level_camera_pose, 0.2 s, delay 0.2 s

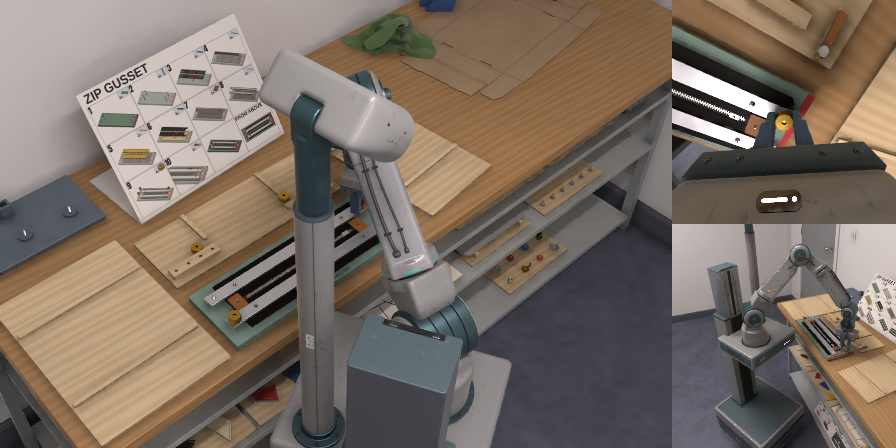R 51 1337 1348, -1 100 0, 30 0 95, 23. Base. Camera 1379, 0 72 69, 100 0 0
R513834587499600500530500595023 B500500500

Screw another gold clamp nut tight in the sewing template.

R513834587500600500530500596038
